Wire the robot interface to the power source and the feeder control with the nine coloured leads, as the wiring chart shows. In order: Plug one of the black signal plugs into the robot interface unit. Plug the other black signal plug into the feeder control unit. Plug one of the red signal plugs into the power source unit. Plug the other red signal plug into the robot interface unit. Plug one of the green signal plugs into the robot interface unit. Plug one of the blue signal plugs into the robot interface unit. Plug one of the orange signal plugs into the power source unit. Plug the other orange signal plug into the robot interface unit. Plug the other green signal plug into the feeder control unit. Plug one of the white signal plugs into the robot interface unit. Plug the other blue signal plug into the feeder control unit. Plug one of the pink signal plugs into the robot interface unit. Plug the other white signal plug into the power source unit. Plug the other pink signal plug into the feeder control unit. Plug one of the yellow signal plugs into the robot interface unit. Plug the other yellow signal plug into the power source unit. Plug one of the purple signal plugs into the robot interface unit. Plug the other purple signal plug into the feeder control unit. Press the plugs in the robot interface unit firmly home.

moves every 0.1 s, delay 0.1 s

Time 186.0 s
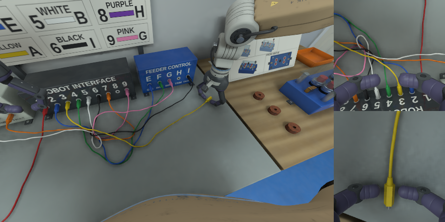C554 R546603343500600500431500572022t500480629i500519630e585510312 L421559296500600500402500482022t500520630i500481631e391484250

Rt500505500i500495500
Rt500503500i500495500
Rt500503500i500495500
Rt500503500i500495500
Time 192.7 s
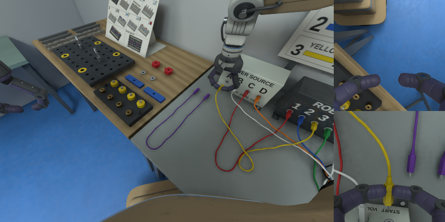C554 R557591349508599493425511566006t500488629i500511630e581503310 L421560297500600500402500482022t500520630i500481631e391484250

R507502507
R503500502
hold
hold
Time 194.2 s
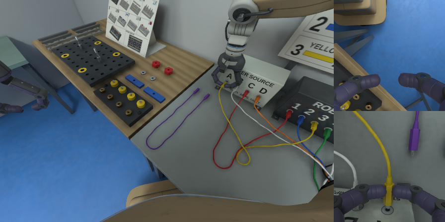C554 R562593355508599493425510566006t500488629i500511630e580506312 L421560297500600500402500482022t500520630i500481631e391484250

R508498508
hold
hold
R504499502
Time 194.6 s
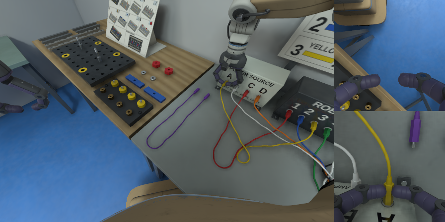C553 R564593358508599493425510566005t500488630i500510630e579507313 L421560297500600500402500482022t500520630i500481631e392484250

hold
Rt500513491i500479485
R502499500t500505497i500492496
R501499499t500499500i500501500
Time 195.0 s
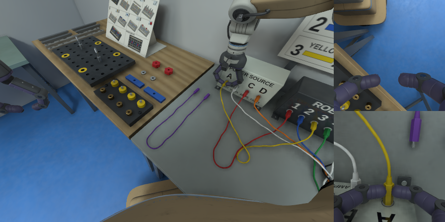C553 R564593358508599493425510566006t500488630i500510630e579507313 L421560297500600500402500482022t500520630i500481631e392484250

R500499498t500497500i500503500
R499497497t500495500i500505500
R493488492t500492501i500509500
R484480486500500501500t500494500i500507500
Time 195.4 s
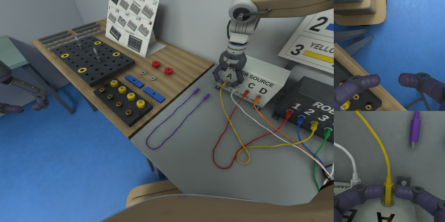C554 R564593357508599493425510566013t500484630i500514630e579507312 L421560297500600500402500482022t500520630i500481631e391484250

R470482479503500503500t500498500i500504500
R460493477505500505500
R462504480504500506500
R470510485502500505500
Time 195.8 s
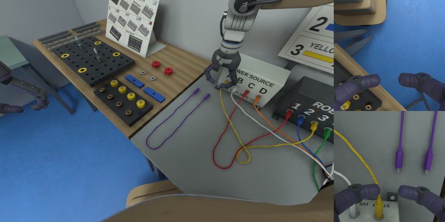C554 R550588350503600499425503566022t500480630i500519630e582502310 L421560296500600500402500482022t500520630i500481631e391484250

R484508491
R495502496501500501500
hold
hold
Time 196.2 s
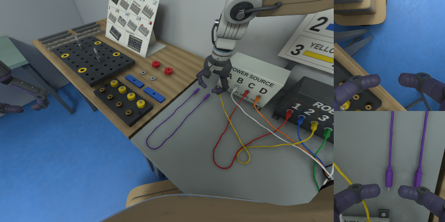C554 R544591346500600500425500566022t500480630i500519630e582504310 L421560297500600500402500482022t500520630i500481631e391484250

hold
hold
hold
R501499499
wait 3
R500514499
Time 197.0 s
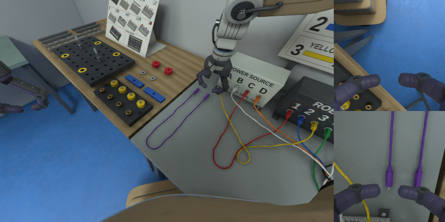C554 R544591347500600500425500566022t500480630i500519630e583504310 L421560297500600500402500482022t500520630i500481631e391484250

R500529498
R501531498e497517508
R501523499e497511505
R501512499e498507503
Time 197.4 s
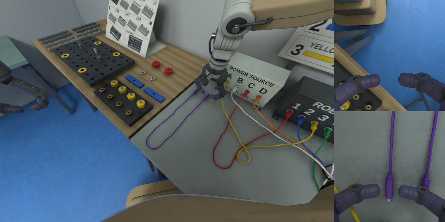C554 R544600346500600500425500566022t500480630i500519630e582509313 L421560297500600500402500482022t500520630i500481631e391484250

R500503498
hold
hold
Rt500507500i500495500
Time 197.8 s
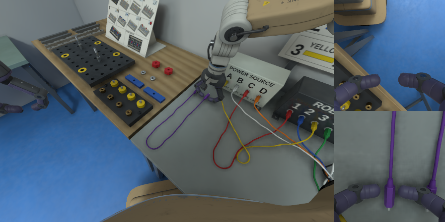C554 R544603346500600500425500566022t500480630i500519630e582511313 L421559296500600500402500482022t500520630i500481631e391484250

hold
Ri500495500
Rt500503500i500495500
Rt500502500i500495500
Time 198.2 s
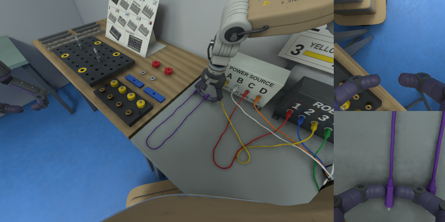C554 R544603346500600500425500566010t500487630i500514631e582511313 L421559297500600500402500482022t500520630i500481631e391484250

Rt500501498i500495497
R501497499
R501485499t500503498i500494497
R500473499500499500500i500496499
R500469499500494500500i500496499
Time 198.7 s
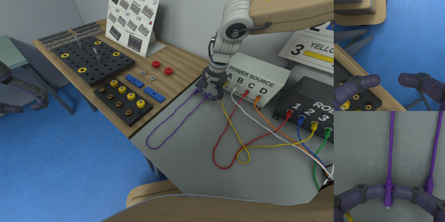C554 R544600346500600500425500566007t500487629i500511629e583510313 L421559296500600500402500482022t500520630i500481631e391484250

R500474499500488500500t500504498i500495498
R500479499500485500500i500493497
R500481498499483500500t500505497i500492496
R498483498499483500500t500506497
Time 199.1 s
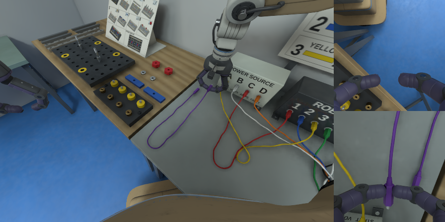C554 R544590347500600500415499552007t500488629i500511630e583503310 L421559297500600500402500482022t500520630i500481631e391484250

R495485497500483500500i500491495
R490488496500483500500t500507497i500490495
R486493495500482500500t500507496i500489494
R485497495500483500500t500508495i500488493e484495499
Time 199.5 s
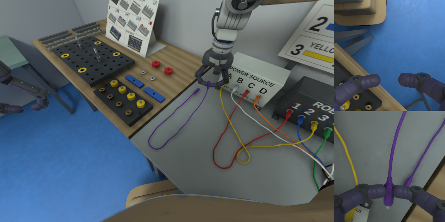C554 R541584346500600500404500529006t500488630i500511630e580499308 L421559297500600500402500482022t500520630i500481631e391484250

R485498494500483500500i500487492
R485498494500483500500
R484499494500483500500t500509494i500485491
R484499494500483500500
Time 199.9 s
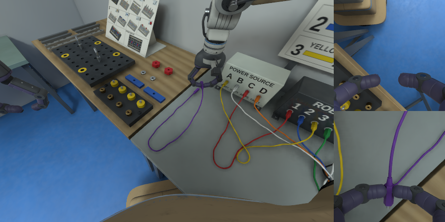C554 R535584344500600500400500504006t500488630i500511630e575497307 L421559297500600500402500482022t500520630i500481631e391484250

R483499494500483500500t500510494i500484490
R479498493500488501500
R477499492500494501500t500511493i500482489
R484499494
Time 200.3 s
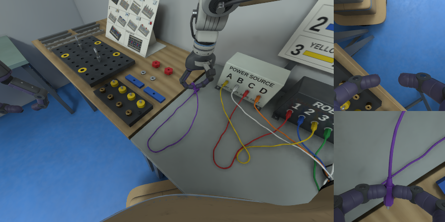C554 R526584341500600500401500484006t500488630i500511630e569497307 L421559297500600500402500482022t500520630i500481631e391484250

R494499497501499500500t500512492i500481488
hold
Rt500513491i500480486
hold
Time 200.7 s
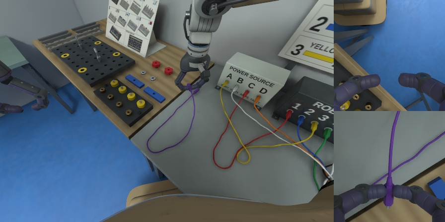C554 R523584341500600500402500482006t500488630i500511631e566497307 L421559297500600500402500482022t500520630i500481631e391484250

Rt500514491i500479485
Rt500515490i500478484 B499499497
B497496486
Rt500515489i500477483 B495492470
Ri500476482 B492487455
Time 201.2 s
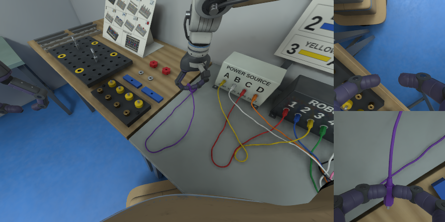C554 R524584340500600500402500483006t500489630i500511631e566497308 L421560296500600500402500482022t500520630i500481631e391484249

B489484442
Rt500516488i500475481 B486481433
B485480427
Rt500517487i500474479 B485480427
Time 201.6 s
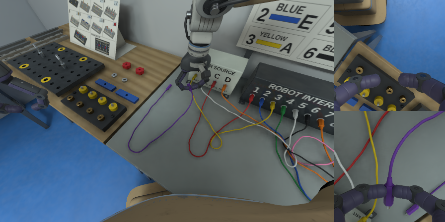C554 R524584340500600500402500483006t500489630i500511631e563497309 L421559296500600500402500482022t500520630i500481631e390484247

B486480429
B488482438
B490485448
B492489461
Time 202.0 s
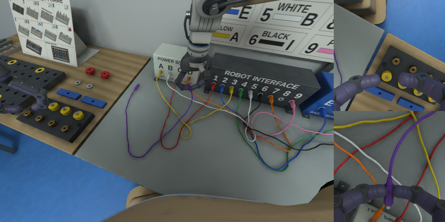C554 R523584341500600500402500483006t500489630i500511631e563497309 L421559296500600500402500482022t500520630i500481631e390484248

B496494478
B499497489
B501495486
B502489472
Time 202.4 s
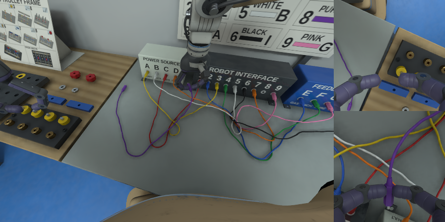C554 R523584341500600500402500483006t500489630i500511631e566497307 L421560297500600500402500482022t500520630i500481631e391484249

B503483457
B504478445
B504474434
B504473430
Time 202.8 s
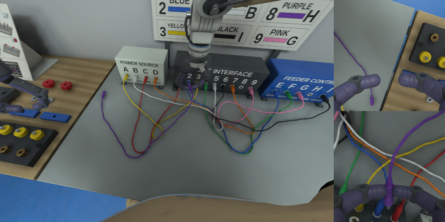C554 R524584341500600500402500483006t500489630i500511631e564497308 L422559297500600500402500482022t500520630i500481631e390484247

B504472427
B504473430
B503475436
B503480449
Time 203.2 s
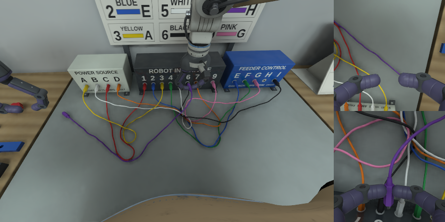C554 R523584340500600500402500483006t500489630i500511631e563497308 L421559296500600500402500482022t500520630i500481631e390484246

B503485464
B502491479
hold
hold
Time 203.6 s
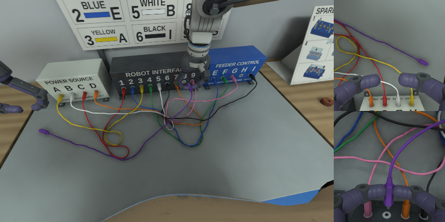C554 R523584340499600500402499483006t500489630i500511631e565497307 L421559296500600500402500482022t500520630i500481631e391484249

hold
hold
hold
R502509502
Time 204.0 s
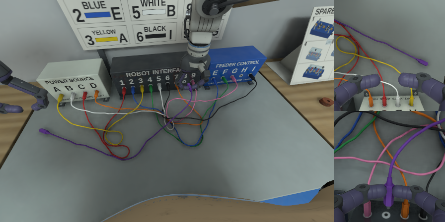C554 R523584341500600500402500483006t500489630i500511631e566497307 L421559297500600500402500482022t500520630i500481631e391484250

R501518506
R499519515500501500500
R497515522
R498509520
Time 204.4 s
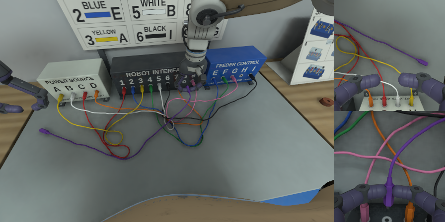C554 R523591345500600500401500483006t500489630i500511631e564501309 L421559297500600500402500482022t500520630i500481631e391484250

R498505514
R500501507
hold
R501499499
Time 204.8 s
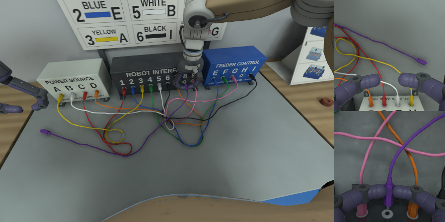C554 R522593351500600500401500483006t500489630i500511631e559505311 L421560296500600500402500482022t500520630i500481631e392484250

hold
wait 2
R502499498
hold
hold
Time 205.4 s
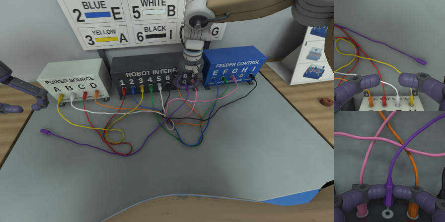C554 R522593350500600500401500484006t500489630i500511631e560505311 L421560296500600500402500482022t500520630i500481631e391484250

R502499499
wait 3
R500499502
R499499505e492509503
R499499507e491511503
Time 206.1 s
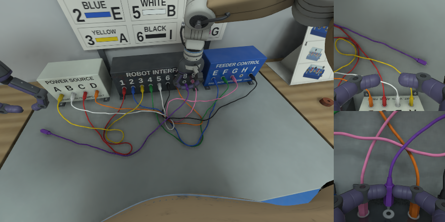C554 R522593351500600500401500484006t500489630i500511631e559505311 L421559296500600500402500482022t500520630i500481631e391484250

R499499507e491509502
R499499508
R500499508
R500498508
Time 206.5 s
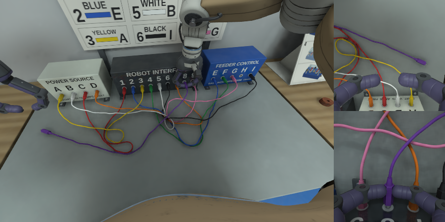C553 R522593354500600500401500484006t500489630i500511631e556508312 L421560297500600500402500482022t500520630i500481631e392484250

R500498509
hold
R500499505
hold
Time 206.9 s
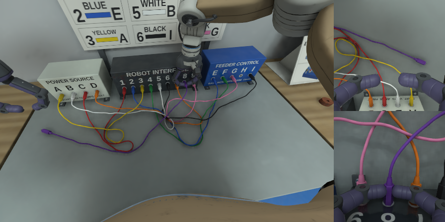C553 R521593356500600499401500484005t500489630i500511631e554509312 L421560297500600500402500482022t500520630i500481631e392484251

hold
R501499501t500510494i500485491 L495505501500493500500
R501499499t500499500i500499500 L489511503500486500500
R501499498t500498500i500502500 L485514503500482500500
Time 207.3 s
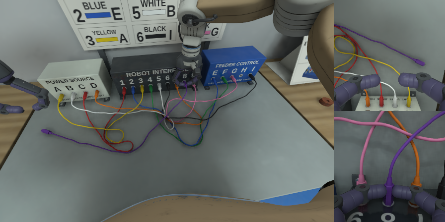C553 R521593356500600500401500484006t500488630i500511631e554509312 L419561298500600500403500476022t500520630i500481631e391485251

R502496497t500496500i500504500 L485513503500482500500
R504485492t500492500i500509500 L486513502500482500500
R507473485 L487512502501483501500
R516468476t500496500i500505500 L487513502501483501500
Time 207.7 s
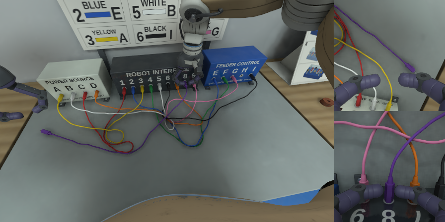C554 R522589353500600501401500484017t500482631i500516631e557507311 L413567299500600500412500452022t500520630i500481631e387489251

R526469471 L486513503500482500500
R534471469 L486514503500482500500
R537472469499499500500 L486514503500482501500
R537473469e538476479 L486513503500482501500e496508503
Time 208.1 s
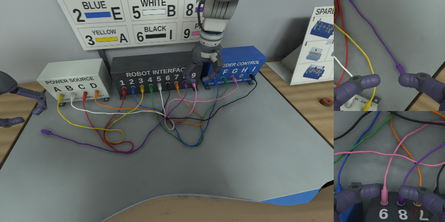C554 R533577342500600501401500483023t500480630i500519631e572496307 L407574300500600500428500431022t500520630i500481631e383494252

R538473469e536477474 L486513504501482500500e496508503
R538473468e536481474 L486514503501482500500
R537474470 L486514503501483500500
R533476473498499500500 L487515503500483500500
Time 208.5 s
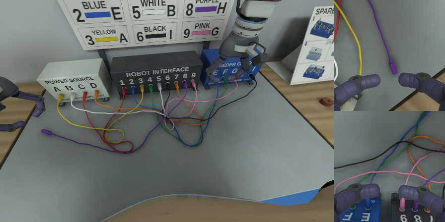C554 R548566330499600502402500483023t500480630i500519631e590488297 L401580302500600500448500415022t500520630i500481631e380498253

R527480477e520491478 L490517502500483500500
R516488486 L493519501501485501500
L496520500501489501500
L499513500
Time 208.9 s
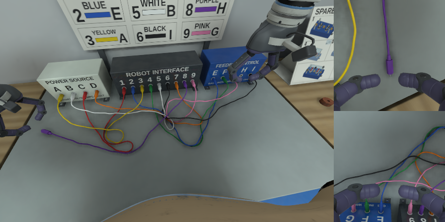C554 R557559323499600500402499482023t500480630i500519631e600484288 L396588303500600500468500405022t500520630i500481631e378503255

hold
hold
L501498498
L500501499
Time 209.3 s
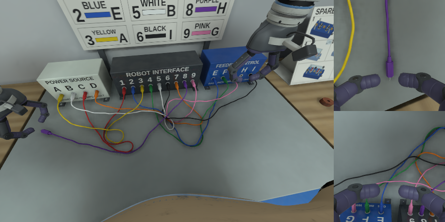C554 R557559323499600500402499482023t500480630i500519631e600484288 L396591303500600500471500404022t500520630i500481631e377505255

L499514499
L499527499
L500529499
L500523499
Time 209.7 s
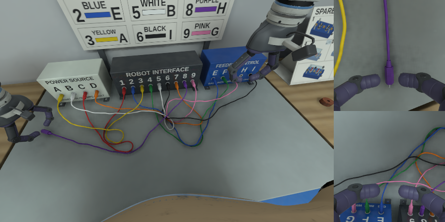C554 R557560323499600500402499482023t500480630i500519631e600484288 L396598303500600500471500404022t500520630i500481631e376508257

L501512499
hold
hold
hold
hold
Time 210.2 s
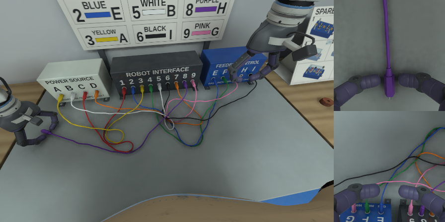C554 R557559323499600500402499482023t500480630i500519631e600484288 L396603303500600500471500404022t500520630i500481631e376511258

hold
L501498500
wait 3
Lt500493500i500505500
hold
Li500505500
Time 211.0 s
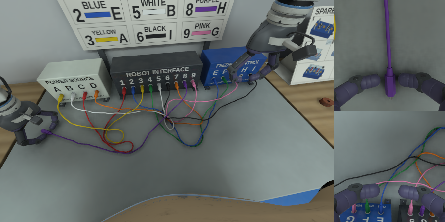C554 R557559323500600500402499482023t500480630i500519631e600484288 L396603304500600500471500404020t500518630i500482631e376511258

Lt500497500i500505500
Lt500498500i500505500
Lt500500498i500505497
L501492499t500499498
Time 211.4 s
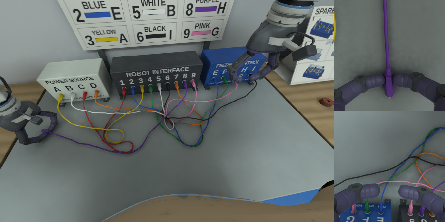C554 R557559323500600500402499482023t500480630i500519631e600484288 L396603304500600500471500404009t500513631i500487632e376511258

L501479499t500497498i500506497
L501465499500502500500i500505498
L502455500500506500500i500506498
L511459505500508500500t500496498i500507497
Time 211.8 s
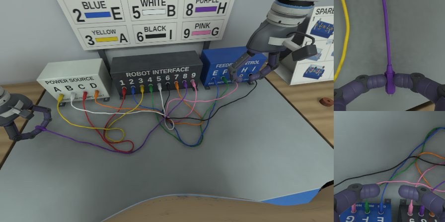C554 R557559323500600500402499482023t500480630i500519631e600484288 L396593304500600500469500405007t500513630i500489630e376508256

L527474513499510500500t500495497
L540488519499511500500t500494497i500508496e530487528
L545495522500511500500i500509495
L546498523500510500500
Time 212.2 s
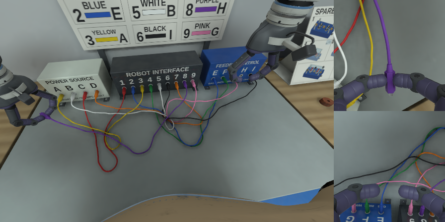C554 R557560323500600500402500482023t500480630i500519631e600484288 L408584310500600500455500411006t500512630i500489630e384501261

L546499522500510500500t500493496i500511494
L545499522500511499500
L545498522501511499500t500492496i500513493
L542499520501509500500t500491495i500514492e539500521
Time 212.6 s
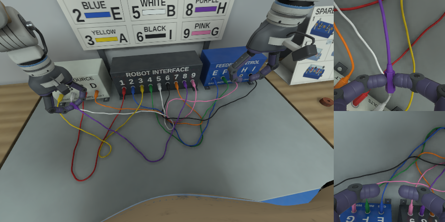C554 R557559323500600500402500482023t500480630i500519631e600484288 L427584320500600499442499419006t500512630i500489630e398500273

L536499517501505500500e536501517
L525499512t500490494i500515491e526502512
L511499505i500516490
L502499500
